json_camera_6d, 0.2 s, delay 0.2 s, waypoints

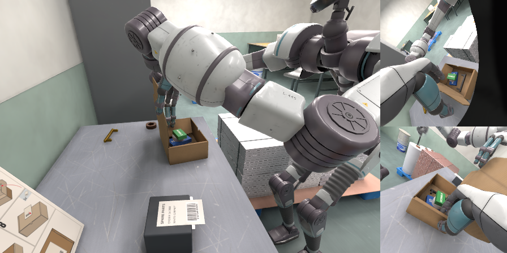R -100 -19 998, 2 95 30, 27 28 -92, 24, tips 21 36 153, 30 80 155, 6 80 155. L -80 -76 688, -16 88 46, -30 40 -87, 83, tips 21 -6 153, 30 -109 155, 5 -109 155. Base. Camera 496, -2 -90 -44
{"right": {"position": [-0.100, -0.019, 0.998], "rotation": [0.962, -0.102, 0.254, 0.273, 0.279, -0.921], "gripper": 0.024, "thumb": [0.021, 0.036, 0.153], "index": [0.030, 0.080, 0.155], "middle": [0.006, 0.080, 0.155]}, "left": {"position": [-0.080, -0.076, 0.688], "rotation": [0.941, 0.273, -0.202, -0.302, 0.399, -0.866], "gripper": 0.083, "thumb": [0.021, -0.006, 0.153], "index": [0.030, -0.109, 0.155], "middle": [0.005, -0.109, 0.155]}, "base": [0.000, 0.000, 0.000]}

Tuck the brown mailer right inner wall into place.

{"right": {"position": [-0.099, -0.005, 1.005], "rotation": [0.960, -0.104, 0.261, 0.280, 0.280, -0.918], "gripper": 0.023, "thumb": [0.022, 0.035, 0.153], "index": [0.030, 0.079, 0.154], "middle": [0.006, 0.080, 0.154]}, "left": {"position": [-0.080, -0.077, 0.688], "rotation": [0.943, 0.269, -0.196, -0.295, 0.406, -0.865], "gripper": 0.083, "thumb": [0.021, -0.006, 0.153], "index": [0.030, -0.109, 0.155], "middle": [0.005, -0.110, 0.155]}, "base": [0.000, 0.000, 0.000]}
